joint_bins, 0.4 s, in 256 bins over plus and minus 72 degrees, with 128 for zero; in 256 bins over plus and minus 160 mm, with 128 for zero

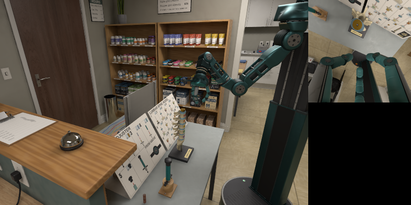R joints 30 34 104 39 -112 139, 502 -172 382, 0 0 -100, -83 -56 0, 40, tips 0 -29 152, 25 14 153, -24 14 152. Torso joints 834. Base. Camera 1144 652 780, -37 -85 -37, -91 40 -3

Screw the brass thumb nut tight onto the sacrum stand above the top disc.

done
